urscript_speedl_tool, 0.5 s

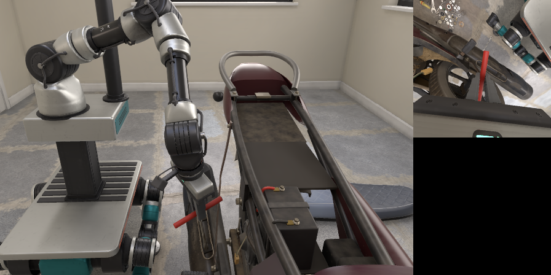R -20 554 694, 11 95 29, -54 -19 82, 14. Camera 1145, 0 43 90, 100 0 0

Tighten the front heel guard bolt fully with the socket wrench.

speedl(in_tool([0.025, -0.031, 0.002, 0.01, -0.01, 2.12]), a=5)
rq_move(255)
